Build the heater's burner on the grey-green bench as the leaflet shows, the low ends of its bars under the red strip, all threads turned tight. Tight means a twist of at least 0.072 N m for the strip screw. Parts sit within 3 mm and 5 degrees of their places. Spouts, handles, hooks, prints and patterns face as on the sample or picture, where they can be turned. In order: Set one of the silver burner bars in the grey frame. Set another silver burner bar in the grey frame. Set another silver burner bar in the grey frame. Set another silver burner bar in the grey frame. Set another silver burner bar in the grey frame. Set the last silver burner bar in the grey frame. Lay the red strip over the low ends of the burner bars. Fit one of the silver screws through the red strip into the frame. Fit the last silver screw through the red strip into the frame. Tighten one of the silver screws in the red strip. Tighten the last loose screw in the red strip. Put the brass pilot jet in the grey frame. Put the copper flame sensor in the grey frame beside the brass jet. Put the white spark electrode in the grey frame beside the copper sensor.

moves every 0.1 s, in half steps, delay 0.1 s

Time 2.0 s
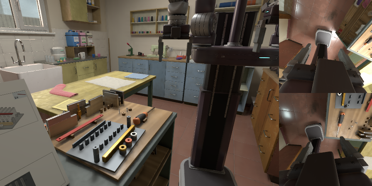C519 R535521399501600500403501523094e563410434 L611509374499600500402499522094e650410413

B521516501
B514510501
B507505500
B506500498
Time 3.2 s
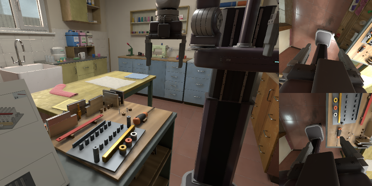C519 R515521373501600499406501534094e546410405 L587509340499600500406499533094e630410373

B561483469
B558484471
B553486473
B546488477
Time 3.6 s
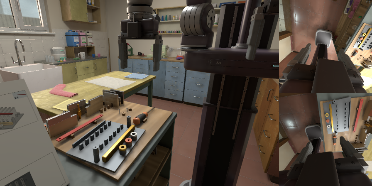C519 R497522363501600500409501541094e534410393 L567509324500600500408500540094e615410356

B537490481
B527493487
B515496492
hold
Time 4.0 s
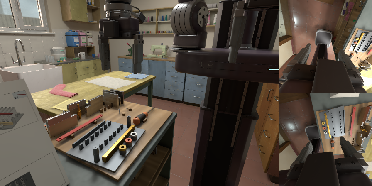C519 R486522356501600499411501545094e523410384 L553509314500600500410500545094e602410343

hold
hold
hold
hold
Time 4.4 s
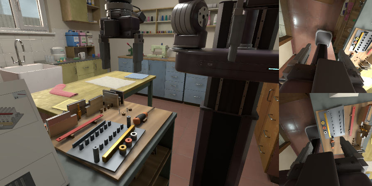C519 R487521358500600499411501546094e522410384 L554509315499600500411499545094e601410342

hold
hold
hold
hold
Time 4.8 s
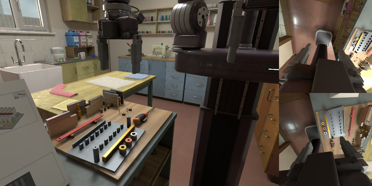C519 R486521357501600499411501546094e522410383 L553509314500600500411500545094e601410341

R504500503 L504500503
R502508499e499510498 L503510501e500510500
R502522499e500524500 L502522499e500524500
R503536501e500538500 L502534499e500536500
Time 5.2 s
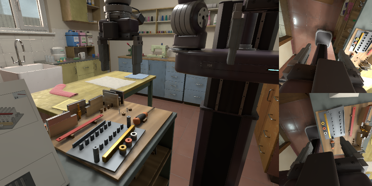C519 R486524357501600499411501546094e521412383 L553512314500600500411499545094e600412341

R503544501e496544497 L503546501e497542499
R503548501e496544495 L503550501e496544497
R503546501e496544497 L503546501e497544499
R503542501e500544500 L503542501e500542500
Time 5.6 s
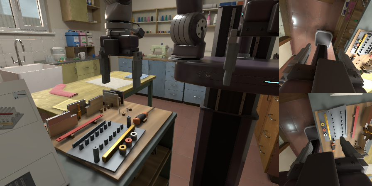C519 R486534357501600499411501546094e520422382 L553522314500600500411500545094e600422341

R503540501e500542500 L503540501e500542500
R503540501e500542500 L504540503e500542500
R503540501e500542500 L503540501e501542502
R503538501e503542501 L503538501e503542501
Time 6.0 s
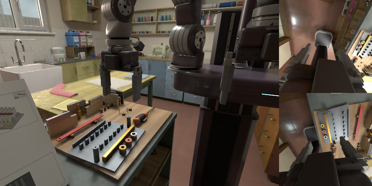C519 R486543357500600499411501546094e520431382 L553531314500600500411500545094e600431341

R503538501e501542502 L503538501e503542501
R503540501e500542500 L503542501e500542500
R503540501e500542500 L503542501e500542500
R503538501e501542502 L503540501e500542500
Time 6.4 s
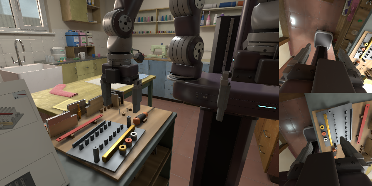C519 R486552357501600499411501546094e520440383 L553540314500600500411499545094e600440341

R503532501e506540504 L503532501e505540502
R503520501e507530505 L503520501e506530504
hold
hold
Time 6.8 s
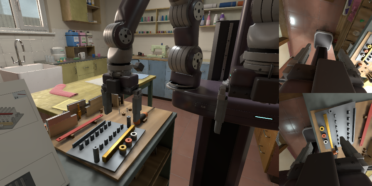C519 R486557357501600499411501546094e522446383 L553545314500600500411499545094e601446341

hold
L503500501
hold
R497500504 L502498504498502501500
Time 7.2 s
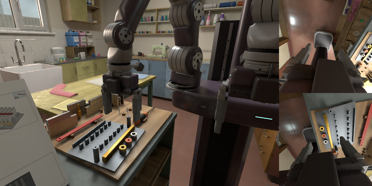C519 R486557357501600499411501546094e522446383 L553545314500600500411499545094e601446341

R483500510 L501496515495508504500
R463500520498502501460 L500492529491518509500
R441502529496504502460 L497488544484528512500
R422504537497504504460 L496486555479536517500
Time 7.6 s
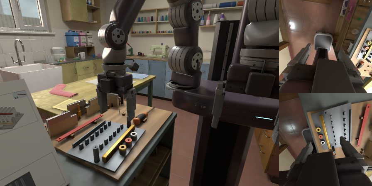C519 R478558360501600498412501547064e517447384 L552544319494600493417498555094e605443346

R413504542497504504460 L495484558478538519500
R409504542497504504500 L495484554480534518500
R409504542497504504500 L498488541486526513500
R407504542498504505500 L500492527492518506500
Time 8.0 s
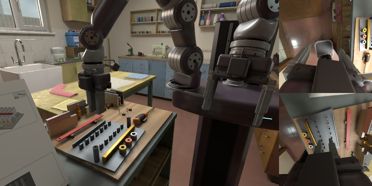C519 R459559369499600495413502549024e506452387 L551541330479596482433499574094e614441354

R406504541498506505500 L500496513497508504500
R406504541497506504500 L502500504
R407504542497504504500 L502500499500500500500
R409504542498504505500
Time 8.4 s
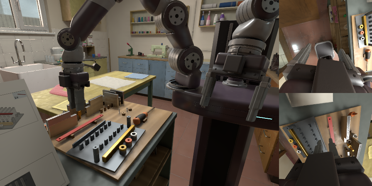C519 R438560377498600493415502552024e494459391 L551541332477595481436500577094e615441354

R413508540498504505500
R425514534497504504500
R455524522
R482528509
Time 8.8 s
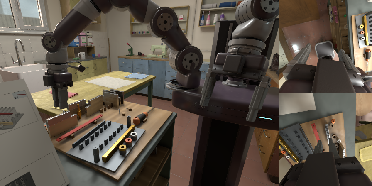C519 R423563384496600491416502554024e484468394 L550541332477595481436500577094e615441354

R496516502
R502504499
hold
R503498501
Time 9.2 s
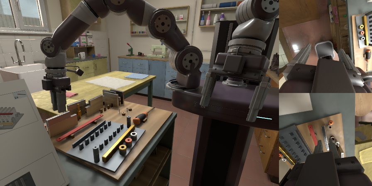C519 R423566384495599491416501554024e483469394 L551541332477596481436500577094e615441354

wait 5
R504496500 L504498500
L506498499
hold
hold
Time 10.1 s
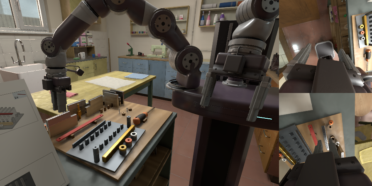C519 R423566384495599491416501554024e483469394 L551541332477596481436500577094e615440354

hold
R502516499499500503500
R502534499
R502542499
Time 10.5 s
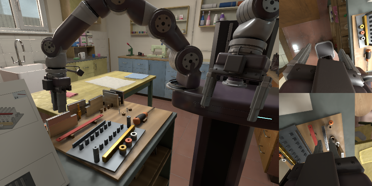C519 R423568384494599491416500554024e482470394 L551541332477596481436500577094e615440354

R502538499
R503522501
L503498501
R503498501
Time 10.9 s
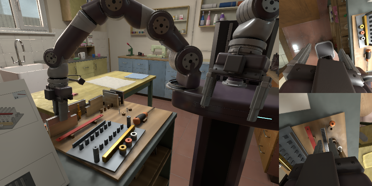C519 R423575384494599491416500554024e480473394 L551541332477596481436500577094e615440354

R502498499500500500476
hold
hold
hold
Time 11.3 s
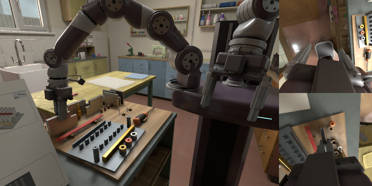C519 R423575384494599491416500554011e480474394 L551541332477596481436500577094e615440354

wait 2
R503478501
R504458500501504502500
R515438490500514500500
R530434479502528499500
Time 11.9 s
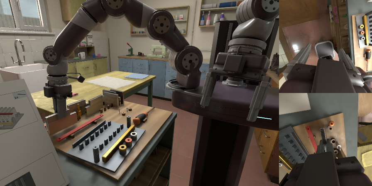C519 R423570384494599491417500556011e483469394 L551541332477596481436500577094e615440354

R545450465502548499500
R560476454501562497500
R564490449499568498500
R565494446499570498500
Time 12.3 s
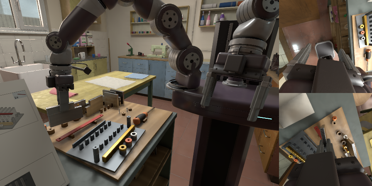C519 R433561376492600495443500582011e493460389 L551541332477596481436500577094e615440354

R565494446499570498500
R566492448497570499500
R566492448498570501500
R563494447498570501500
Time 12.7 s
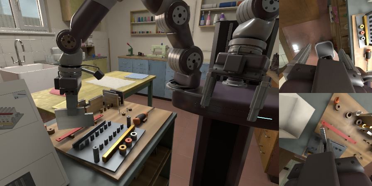C519 R446560365491600499492500600011e501456383 L551541332477596481436500577094e615440354

R560500449499568503500
R556508455499560503500
R539522470498540501500
R518530487497518499500
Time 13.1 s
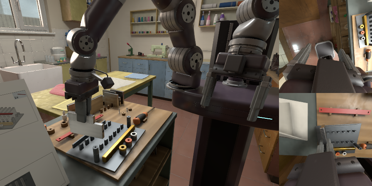C519 R458561355490599504537500593011e506455377 L551541332477596481436500577094e615440354

R507522497
hold
R503498501
hold
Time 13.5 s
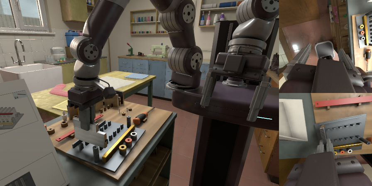C519 R459565354490599503540501591011e505456376 L551541332477596481436500577094e615440354

hold
hold
R505498502
R507502505
R507506505
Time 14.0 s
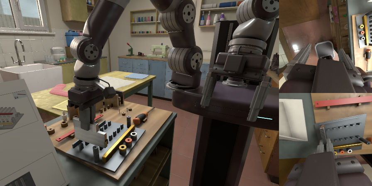C519 R459565354490599503540501591011e505456376 L551541332477596481436500577094e615440354

R505512502
R503518501
R502522499
R502522499
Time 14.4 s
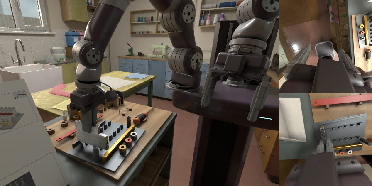C519 R460569355491599503540501591011e504457376 L551541332477596481436500577094e615440354

R503520501
R503512501
hold
hold
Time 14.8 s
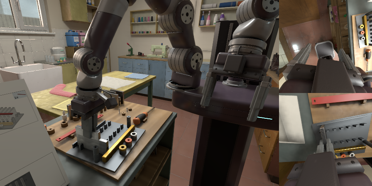C519 R460573355491600503540501592011e501460374 L551541332477596481436500577094e615440354

R503498501501500502513
hold
hold
hold
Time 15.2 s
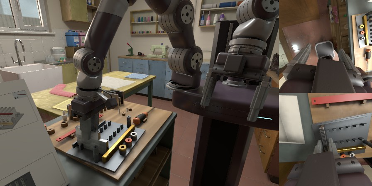C519 R460573355490599504540501592024e502460374 L551541332477596481436500577094e615440354

hold
hold
hold
R502478499
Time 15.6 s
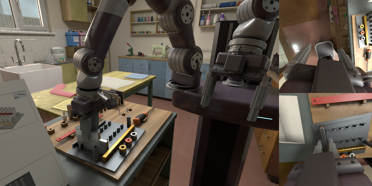C519 R460573355490599504540501592024e502460374 L551541332477596481436500577094e615440354

R503456501
R502428504500502500500
R501412511500506500500
R497416535497522499500
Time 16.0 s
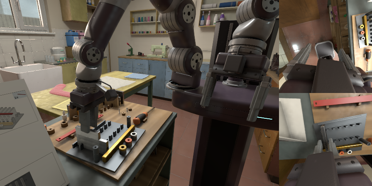C519 R460562355490599503541501591024e508453379 L551541332477596481436500577094e615440354

R490432562496538497500
R483466586495552498500
R481496600495562498500
R484512605496566497500
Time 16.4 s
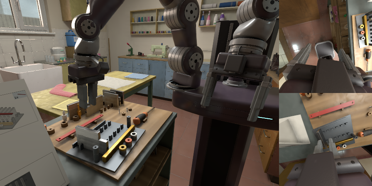C519 R457551369492600502566504575024e511449388 L551541332477596481436500577094e615440354

R481516604496566497500
R481516604496566497500
R481516604496566497500
R482516606497566499500
